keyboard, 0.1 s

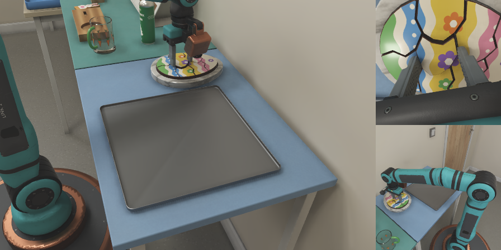R -7 542 996, 0 100 0, 84 0 55, 54. Camera 589, 2 64 77, 100 -3 0

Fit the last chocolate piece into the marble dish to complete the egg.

> z10
